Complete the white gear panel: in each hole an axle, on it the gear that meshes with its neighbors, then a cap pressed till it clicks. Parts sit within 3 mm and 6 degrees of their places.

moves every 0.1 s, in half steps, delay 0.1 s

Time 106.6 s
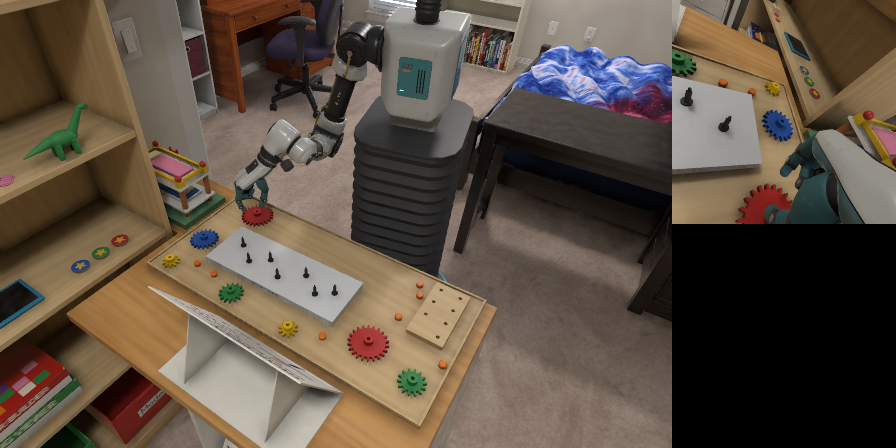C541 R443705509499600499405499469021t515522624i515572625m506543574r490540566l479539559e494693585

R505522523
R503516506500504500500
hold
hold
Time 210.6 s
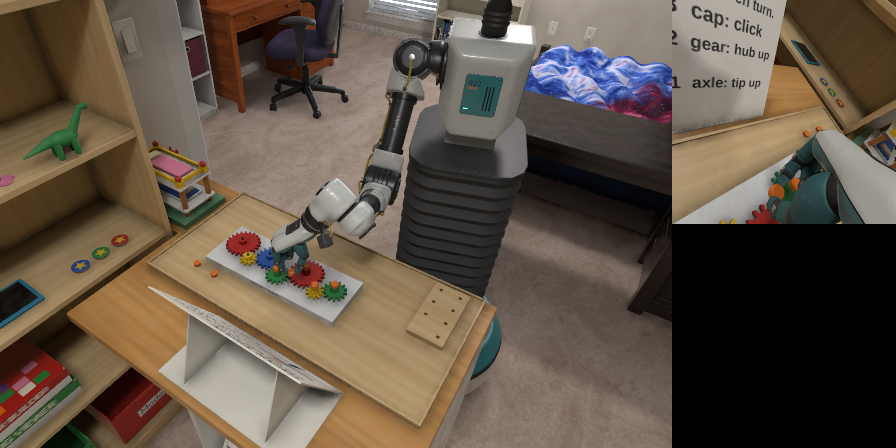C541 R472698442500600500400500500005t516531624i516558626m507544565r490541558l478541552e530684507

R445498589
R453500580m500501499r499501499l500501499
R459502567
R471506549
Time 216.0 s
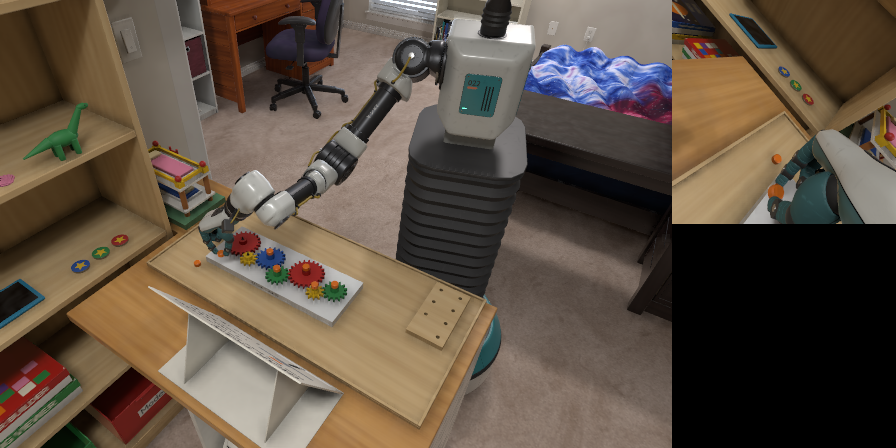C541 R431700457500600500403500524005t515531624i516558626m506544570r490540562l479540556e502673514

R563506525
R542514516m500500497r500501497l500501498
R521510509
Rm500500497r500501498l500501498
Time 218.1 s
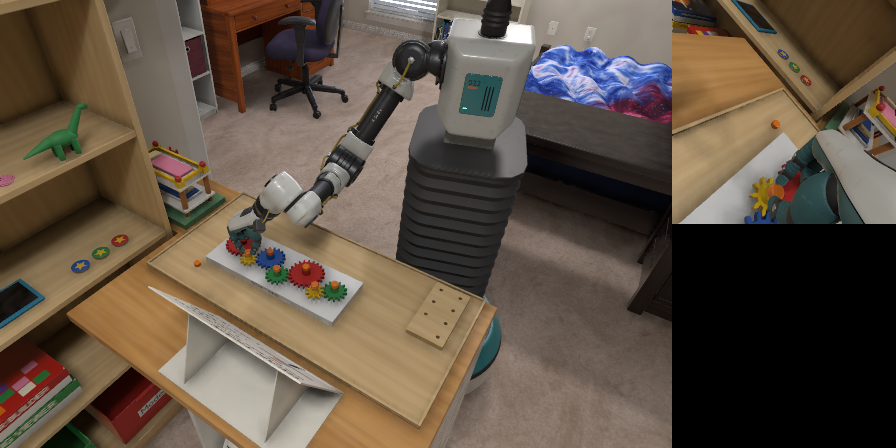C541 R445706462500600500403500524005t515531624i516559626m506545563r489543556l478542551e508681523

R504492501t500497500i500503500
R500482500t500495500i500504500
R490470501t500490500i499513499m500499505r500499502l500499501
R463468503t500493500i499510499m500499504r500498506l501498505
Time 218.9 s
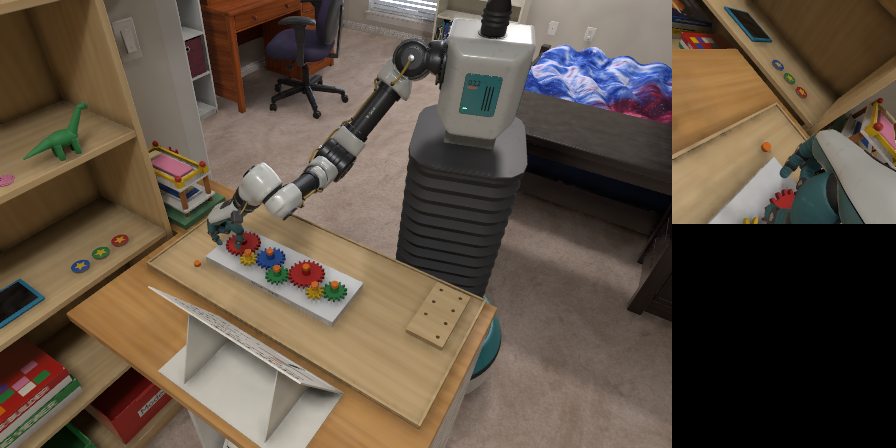C541 R431700462501600500403500524019t515523624i515571625m507543570r490541562l478539556e501675521

R405512503i500499500
R425528504r500500502
R447538503
R473544502
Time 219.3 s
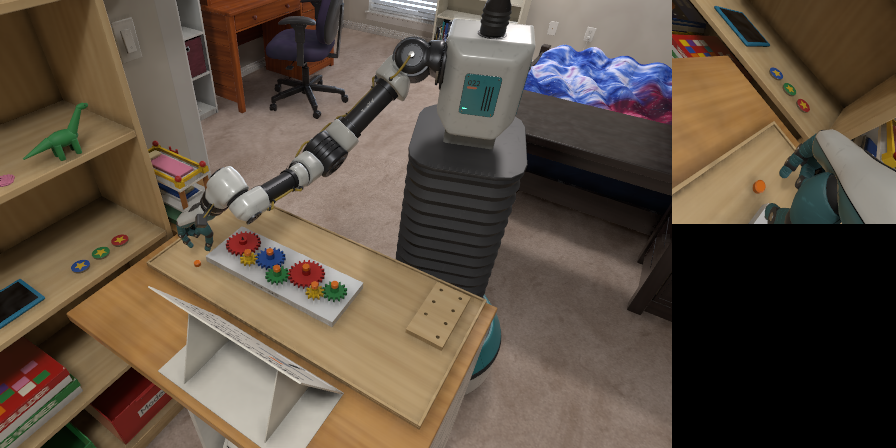C541 R412706463501600500403501524019t515523624i515570626m507544574r490540566l479539559e495665513

R490536501
R502520500
hold
hold
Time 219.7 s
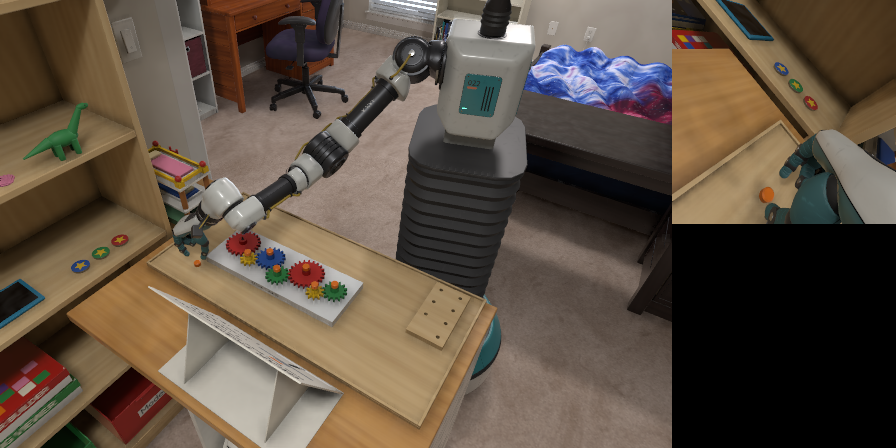C541 R410711463500600500403500524018t515523624i515570626m507544574r490540566l479539559e496664511

hold
R502518502t500505500i500494500
R502536502
R504534503i500494500
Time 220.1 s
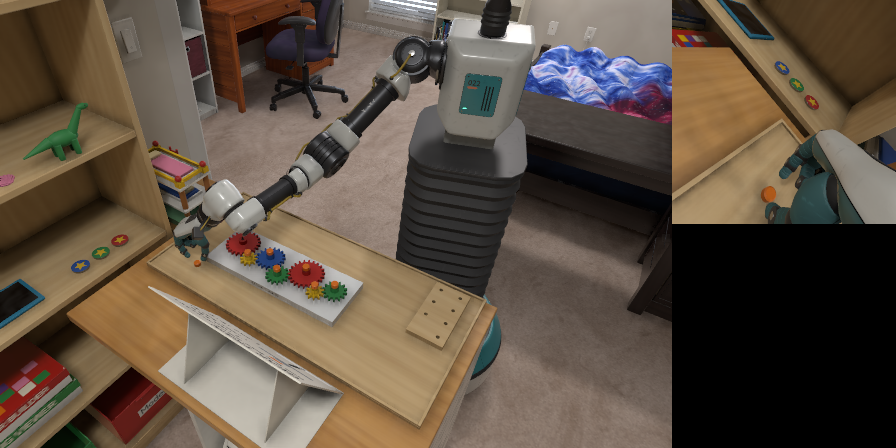C541 R410715463500600500403500524013t515527624i515566626m507544574r490540566l479539559e496665510

R504516503t500504500i500494500
R504504503t500504500i501494500
Rt500504500i501494500
Rt500504500i501493500
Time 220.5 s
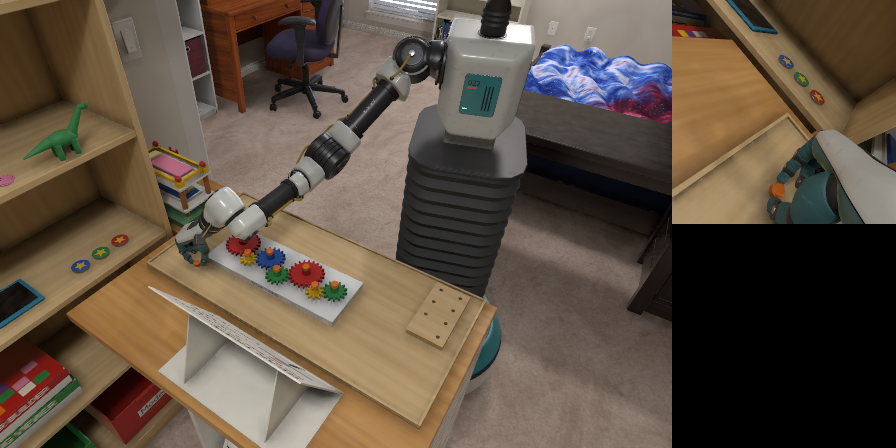C541 R410717463500600500403500524007t515531624i516562626m507544574r490540566l479539559e497665510

R504494501t500501500i500496499
R504482501t500505498i501492497m500500499r500500499
R506462503t501510497i502489496m500500497r500500497l500500497
R509438507t501513496i502489496l501500497
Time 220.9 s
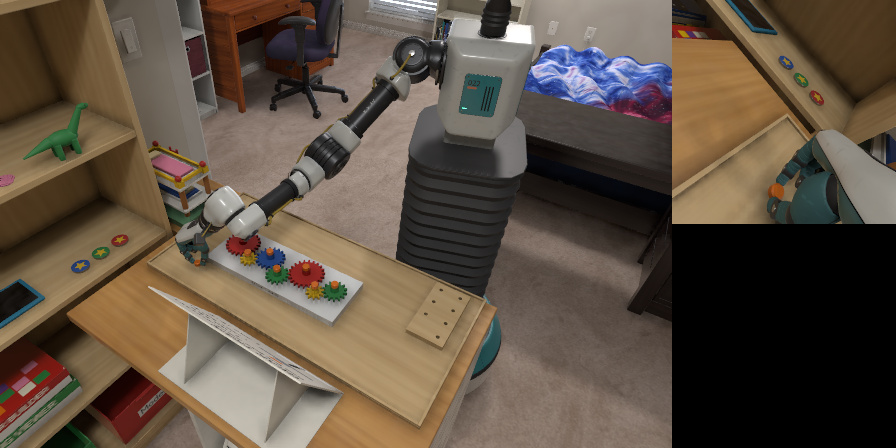C541 R410716463500600500403500524006t515530625i516559626m507544573r490540566l479539559e497665510

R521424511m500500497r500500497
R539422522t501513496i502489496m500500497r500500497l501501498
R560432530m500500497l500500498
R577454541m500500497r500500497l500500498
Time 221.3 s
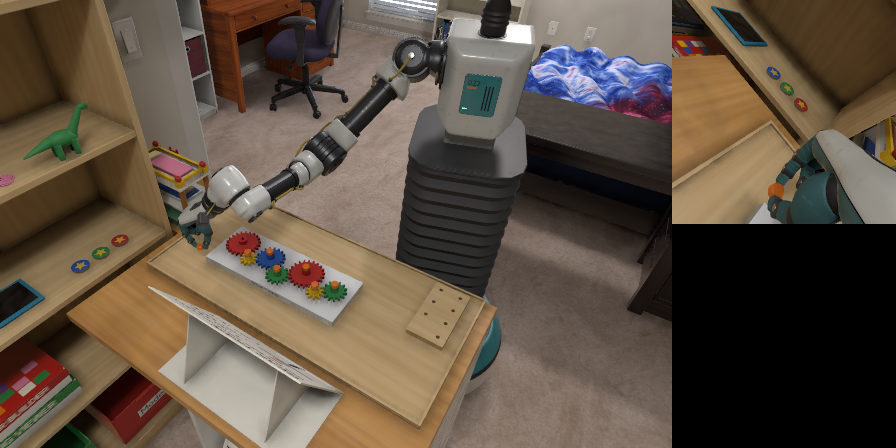C541 R416702466500600500403500524005t515532624i516559626m507544569r490540562l479540556e495667517

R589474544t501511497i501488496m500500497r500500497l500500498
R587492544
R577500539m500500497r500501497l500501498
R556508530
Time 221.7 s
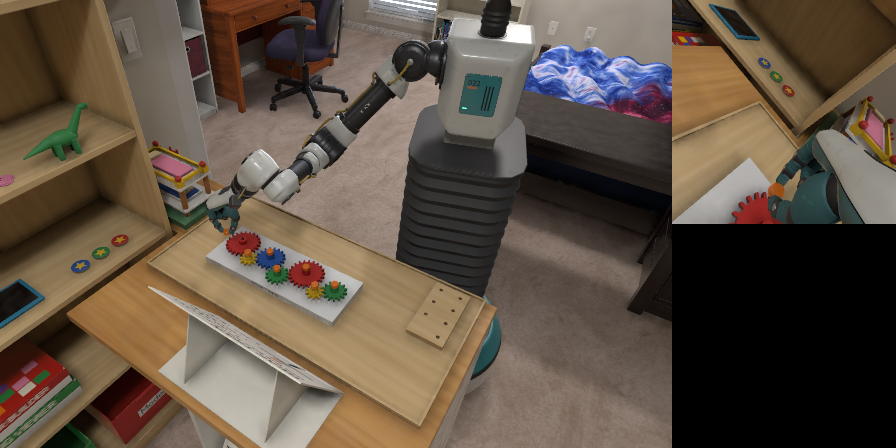C541 R432698474499600500403499524005t515532624i516559625m507544566r490540559l479540553e495673534

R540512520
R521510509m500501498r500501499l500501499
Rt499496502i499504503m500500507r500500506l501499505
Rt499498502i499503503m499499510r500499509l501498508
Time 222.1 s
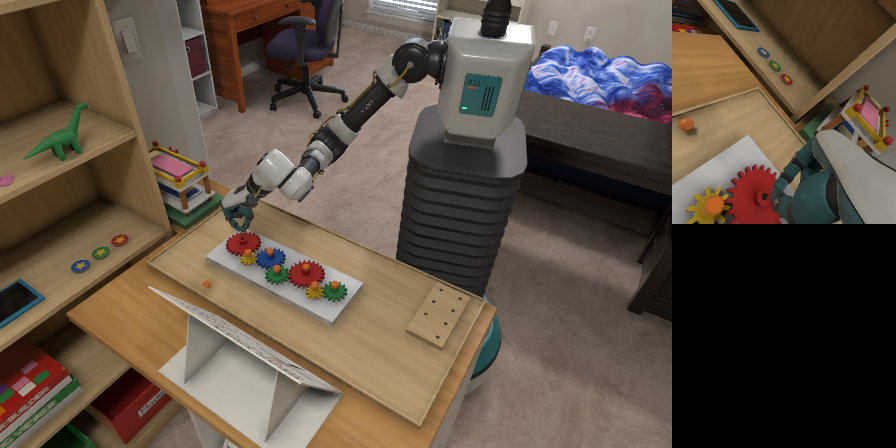C541 R439700477500600500403500524000t516539622i517551623m507545564r490541557l478541552e497675542

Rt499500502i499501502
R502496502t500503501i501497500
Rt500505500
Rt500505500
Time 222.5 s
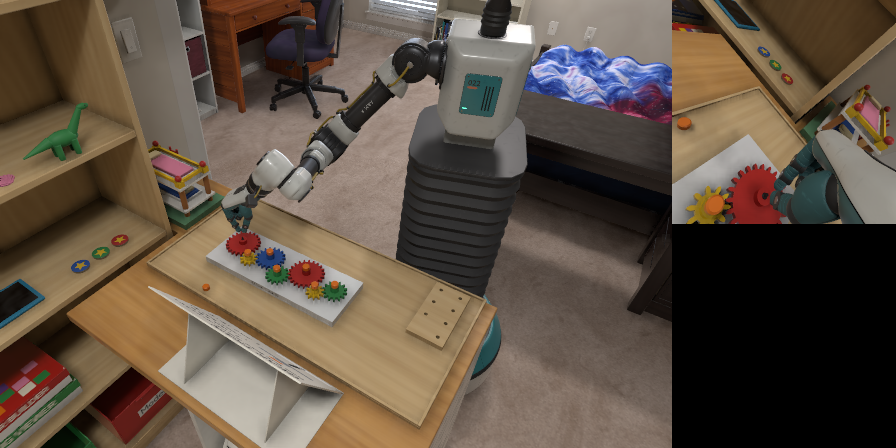C541 R439700477500600500403500524000t515539625i517552626m506543574r490540566l479539560e496675542

Rt500505498i500494498r500500499l500500499
R500496498t501506498i501492498m500500499
R496490487t500500499i500498499
R488486472500498500500t500491500i499510500m501500500
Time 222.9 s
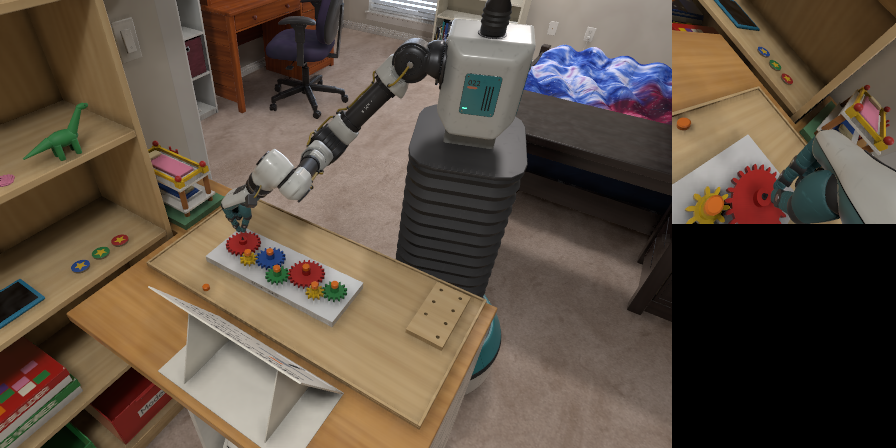C541 R439700477500600500403500524000t515540624i517551625m506543574r490540565l479539559e496675542

R478486451500496500500t500485500i498521501m500500501r500500501l500500501
R469490431500492500500t500486500i498522501
R461494414500490502500i499512499
R456498407500488502500
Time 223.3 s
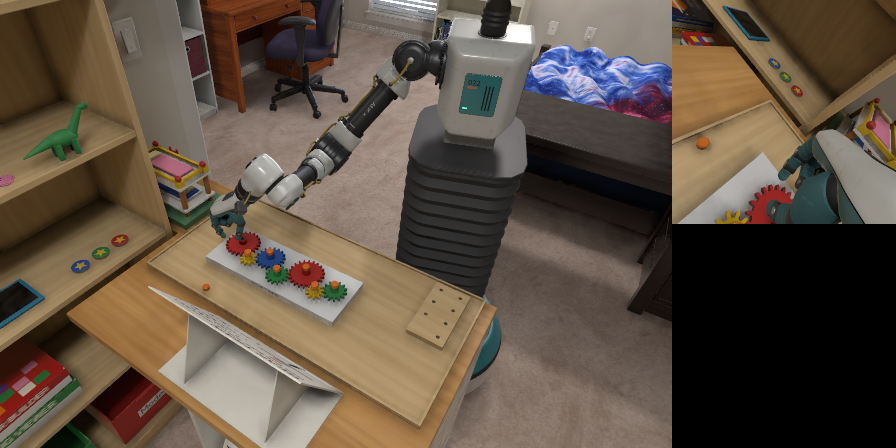C541 R433698466501600500402501521016t515526625i515570626m506543574r490540566l479539560e498675529

R454506407500488502500i500499499
R458516411498488502500
R465530429498490502500
R475544448498492502500
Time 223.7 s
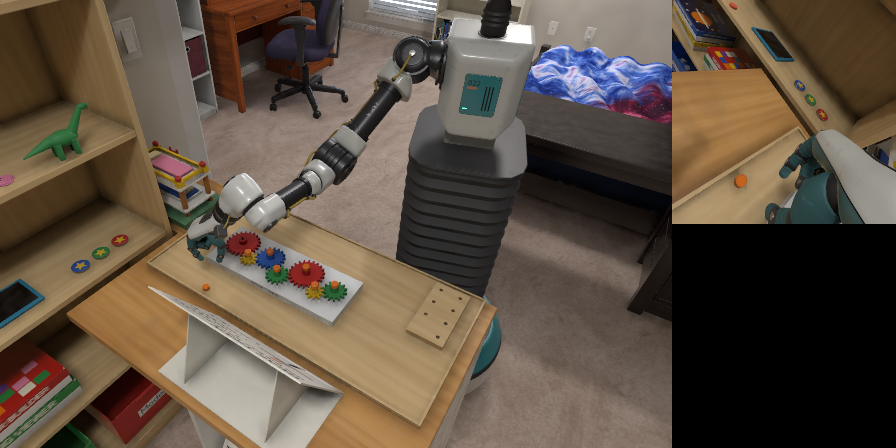C541 R423701448501600500401501513018t515524624i515570625m506543574r490540566l479539560e501667507

R488546472
R497540490499498504500
R502522500
R502508502
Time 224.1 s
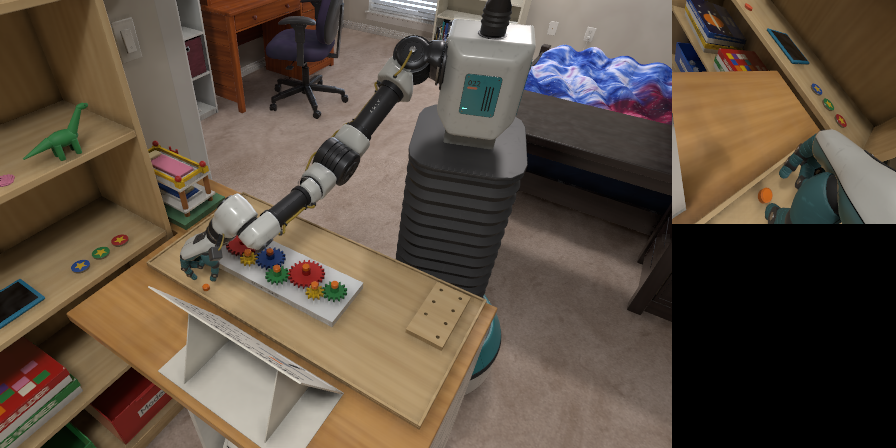C541 R421710442500600500400500510018t515524624i515570625m506543574r490540566l479539560e503661497

hold
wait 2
R504496503
R504498503t500505500i500496500
R503514505
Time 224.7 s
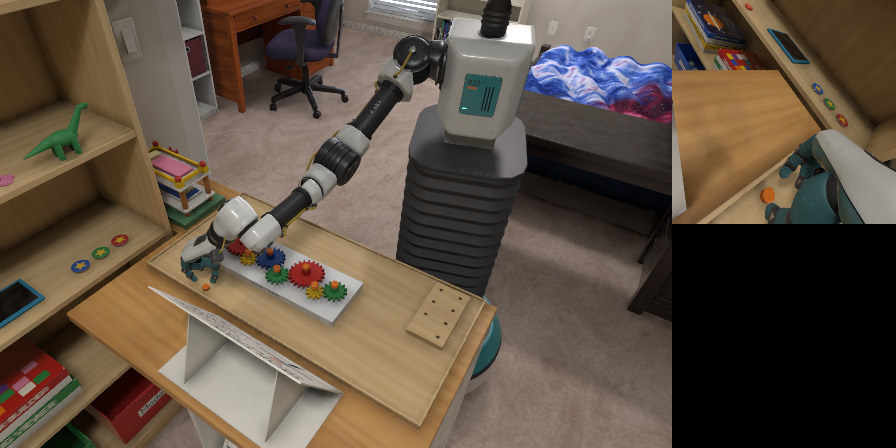C541 R420711442500600500400500510017t515524624i515569625m506543574r490540566l479539560e503661497

R503532505t500505500i500495500
R503532505t500505500i500495500
R504518503t500504500i500495500
R504504503t500504500i500495500
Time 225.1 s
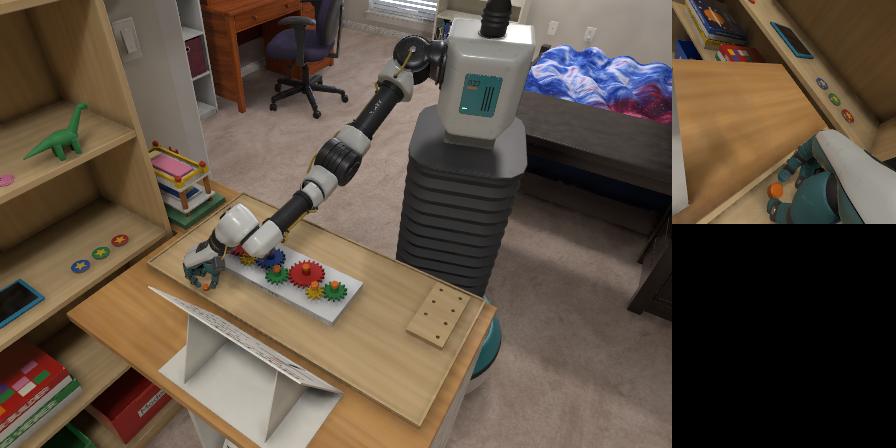C541 R420717442500600500400500510008t515531625i516564625m506543574r490540566l479539560e504661497

Rt500505500i500495500
Rt500501500i500499500
R504494503t501505498i501495498m500500499r500500499l500500499
R504482503t501509497i501491497m500500497r500500497l501500498
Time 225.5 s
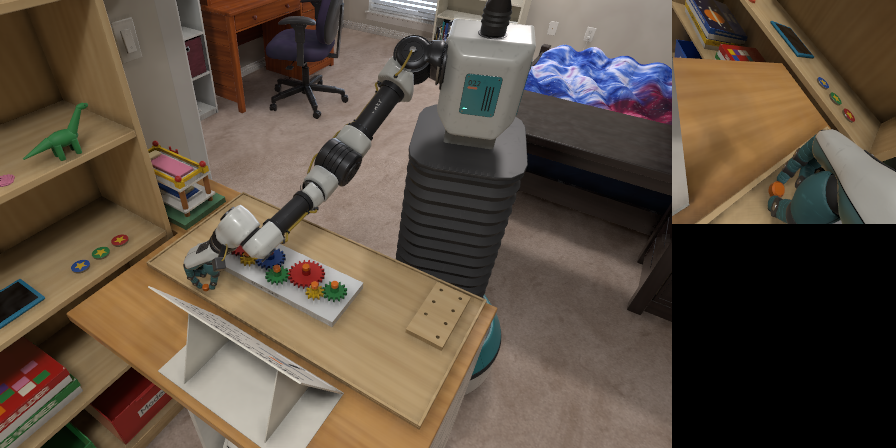C541 R420717442499600500400499510006t515532625i515562626m506543574r490540566l479539560e504661496

R504466503t501512496i501488496l501500497
R505446509t501509497i501491497m500500497r500500497
R510432517t501506499i501495499m500500497r500500497l501500497
R517428537t501505499m500500497r500500497
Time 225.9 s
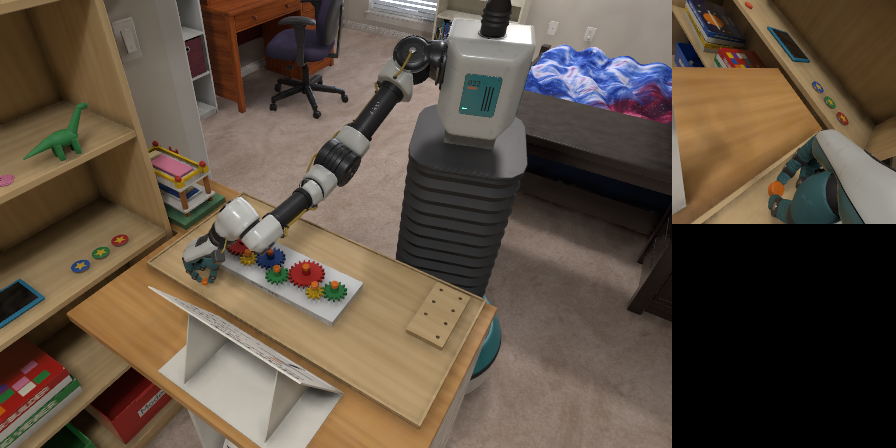C541 R421710443499600500400499510004t515533624i516561625m506544571r490540563l479539557e503662498

R527430552t500507498i501494498m500500497r500500497l500500498
R537446572t500508498i501492498m500500497r500500497l500501498
R543466583t500509497i501491497m500500497l500501498
R548484589500498498500t501511497i501490497m500500497r500501498l500501498
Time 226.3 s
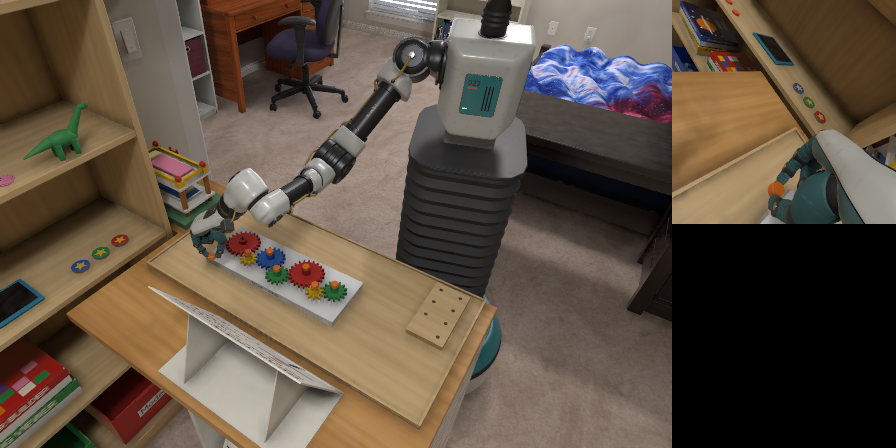C541 R428698456499600500400499510004t515533624i516561625m506544567r490540559l479540554e500672517

R546492589m500500497r500501498l500501498
R543498581i502490497
R537502570m500501498r499501499l500501499
R527506552
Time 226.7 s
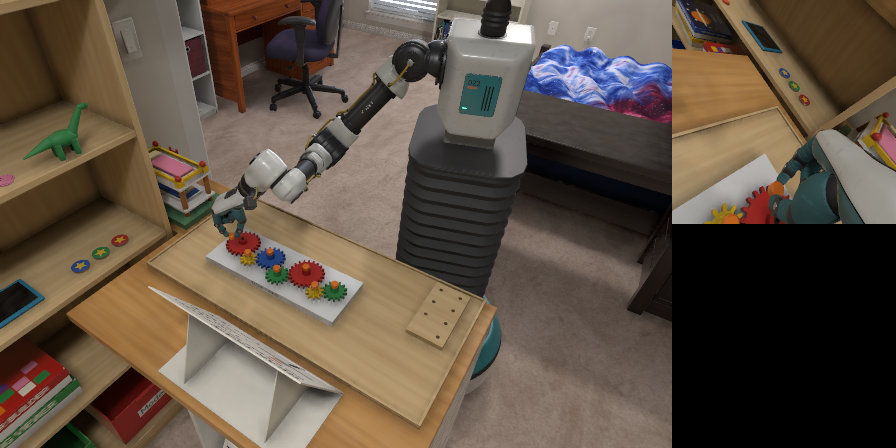C541 R436698471499600500400499509004t515533624i516561625m506544564r490541557l479541552e496674536

R519510537
R511510520t501509497i501491497r500501499l500501499
Rt501505498i500495498
R502498500t501504499i500496499m500500501r500501500l500500501
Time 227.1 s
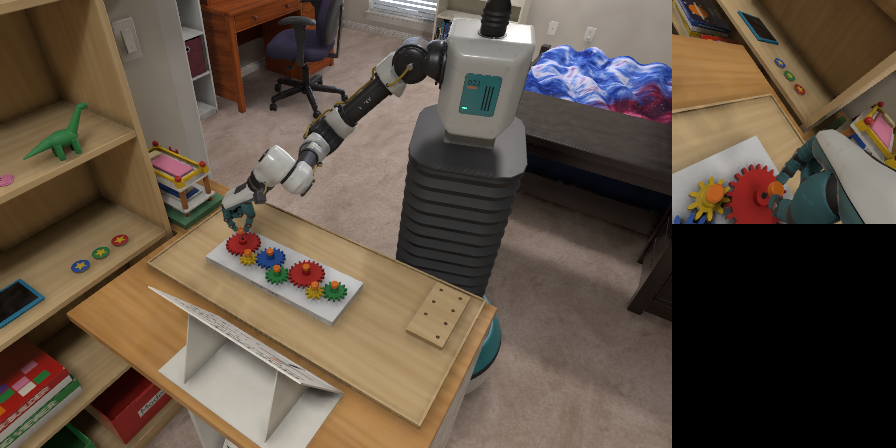C541 R439700477500600500400500509005t515533624i516561625m506545563r490542556l478542551e494672549

Rm500500502r500500502
Rm500499503l501499502
R502500500r500500502
R504510501
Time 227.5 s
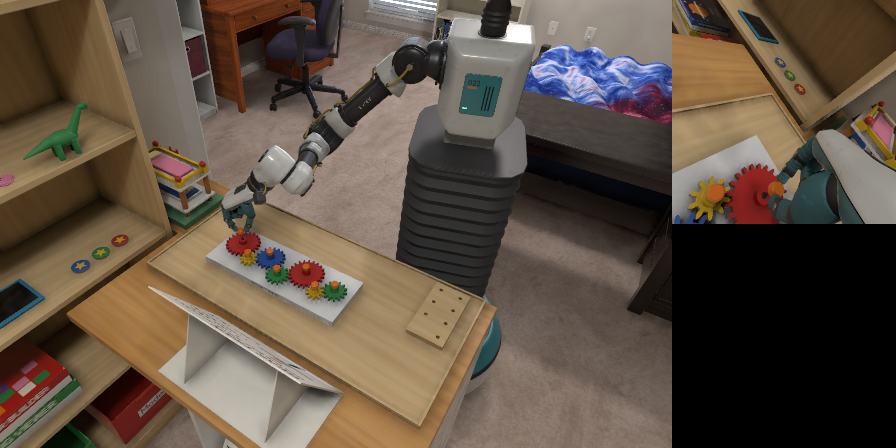C541 R439700477500600500400500509005t515533624i515562626m506544565r490542558l478541553e494672549

R504516501
R504516501
R504512501
R502512500
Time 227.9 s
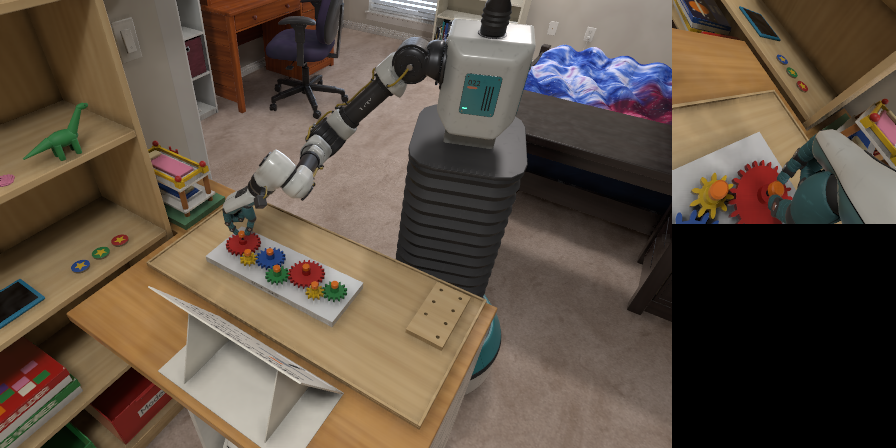C541 R439704477500600500400500509005t515533624i515562626m506544566r490542559l479541553e495674548

R502510500
R502506500
hold
hold
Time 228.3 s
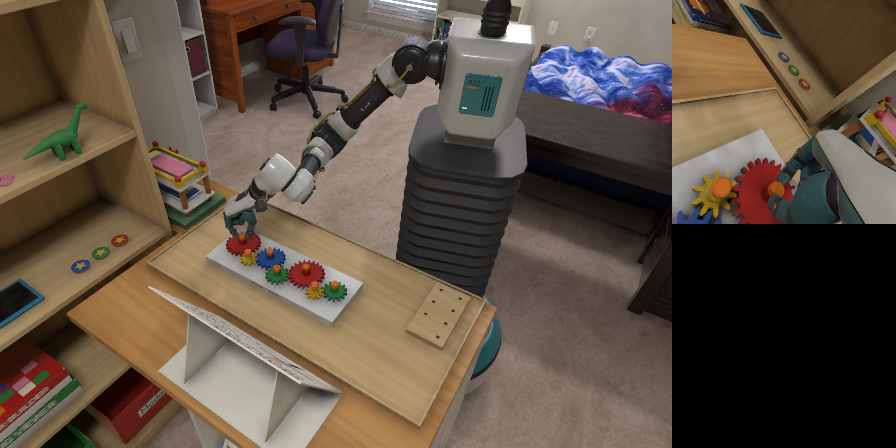C541 R439706477500600500400500509005t515533624i515562626m506544566r490542559l479541553e496675548

R502494500t500504499m500500501l500500501
Rt500501500i500498500
R502494500t500499500i500501500m500500499l500500499
R502494500t500497500i500503500m500500499l500500499
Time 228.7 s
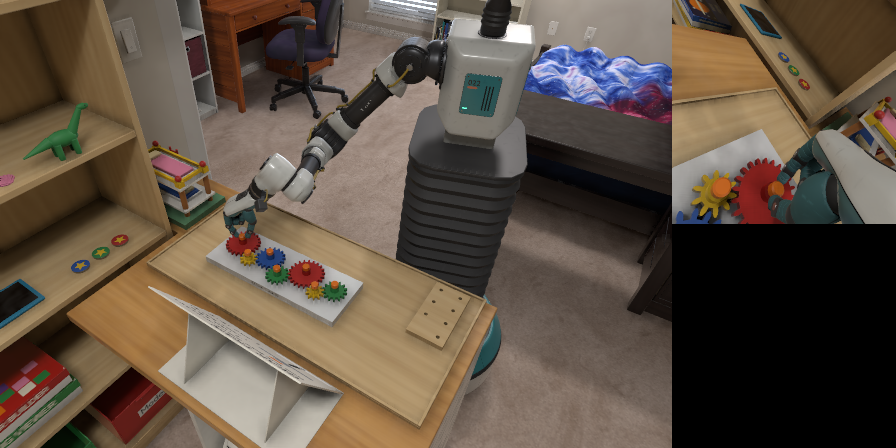C541 R439706477500600500400500509006t515532624i515562626m506544566r490542559l478541554e496675548

R502486500t500495500i500505500
R502478500500498500500t500494500i499506500m500500502r500500502l501499502
R500474500500494500500t500496500m500498504r500498503l501499504
R498476500500492500500i500502500m500500507r500498504l500499503
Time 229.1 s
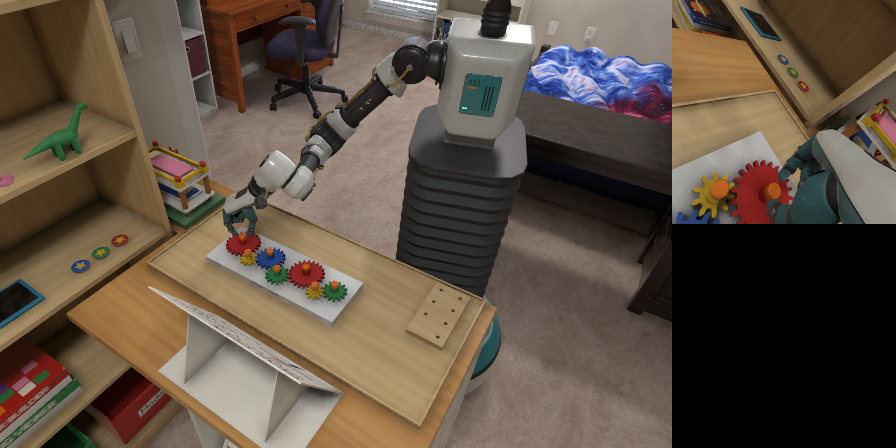C541 R439703477500600500400500508014t515527624i515567626m506543567r490542560l479540554e495674549

R500484500500494500500r500499504l500500503
Rr500500502l500500502
Rm500500502r500500502
Rm500500502r500500502l500500502
hold
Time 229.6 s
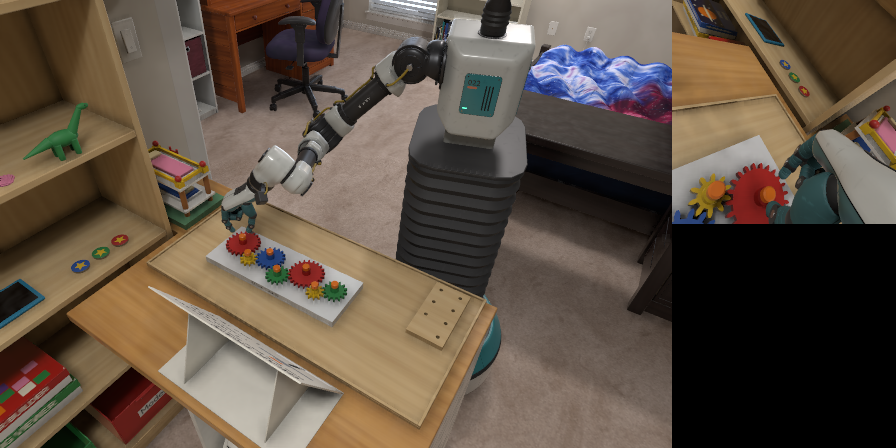C541 R439701477500600500400500504015t515526624i515569626m506543574r490540565l478540559e493671550

Rt500505500i500493499l501499501
hold
Ri500494500
Rt500504500i500496500
Rt500503500i500496500
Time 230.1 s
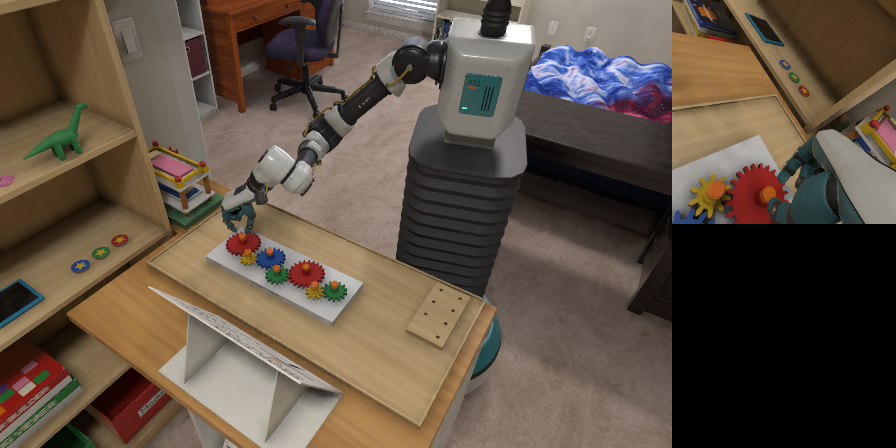C541 R439701477500600500400500505008t515530624i515563625m506543574r490540566l479539559e493671550

Rt500504500i500494500
Rt500504500i501495500
Rt500504500i501495500
Rt500504500i501494500
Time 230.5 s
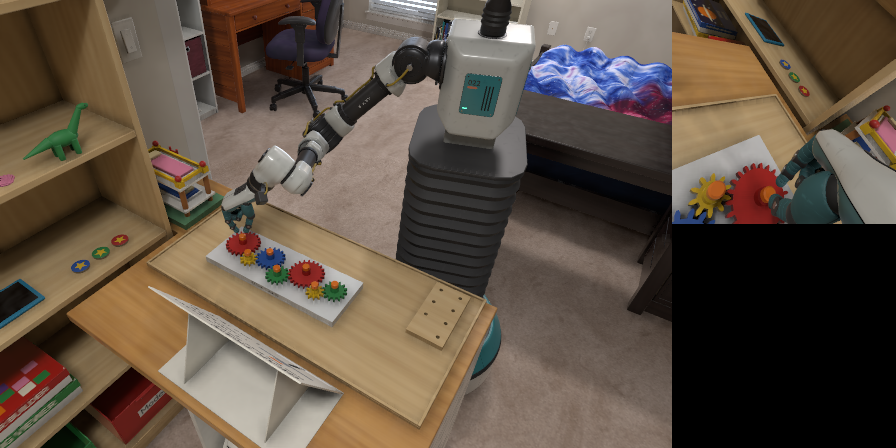C541 R439701477500600500400500505001t515534624i516557626m506543574r490540566l479539559e493671550

Rt500504500
Rt500504500i500496499
Rt500504500
Rt500502500
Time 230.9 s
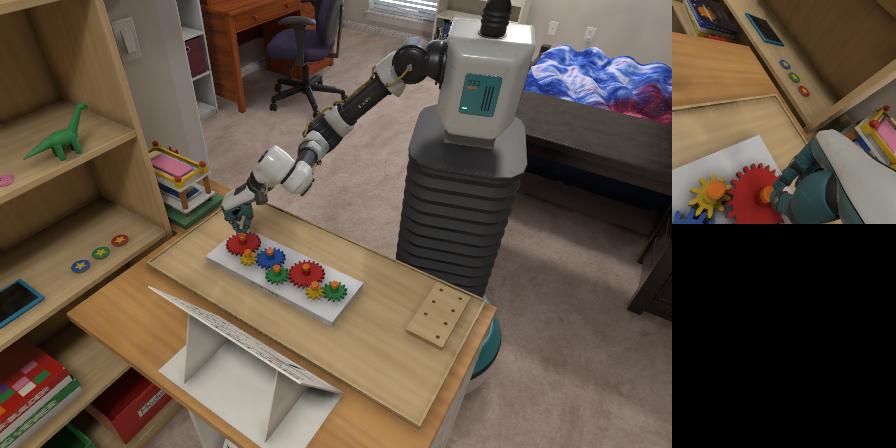C541 R439701477500600500400500505000t515539624i517552626m506543574r490540566l479539559e493671550

Rt500505498i501494498m500500499r500500499
Rt500504498m500500497r500500497l500501498
Rl500500498
Rm500500497r500500497l500500497
R502498500m500500497r500501498l500500498
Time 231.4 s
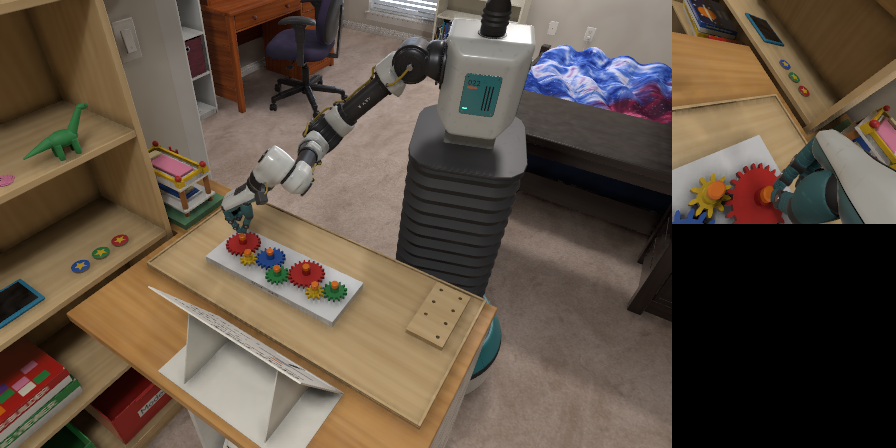C541 R439701477500600500400500505000t515540624i517551625m506543572r490540564l479539558e493671550

R500510500r500501498l500501498
R500522500m500500498
R502530500
R502528500r500500499
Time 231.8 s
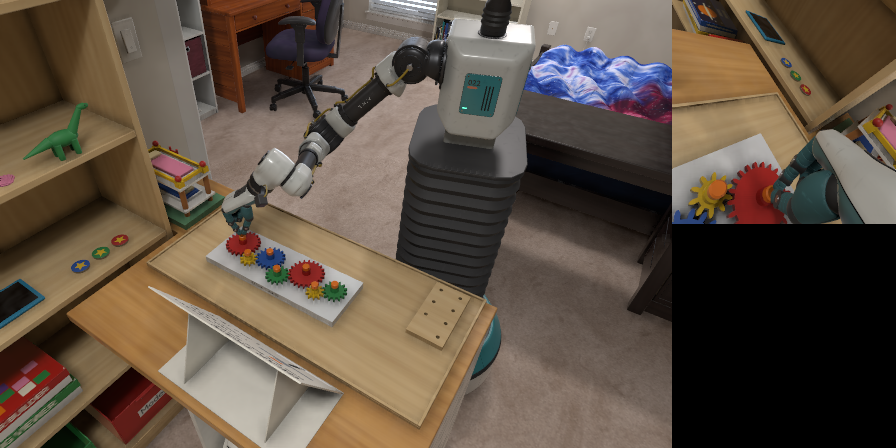C541 R439704477500600500400500505000t515539624i517551625m506543569r490541561l479540555e494673550

R502530500t501507498i501493498
R502526500
R502500500503500496500m500501499l500500499
R503476494
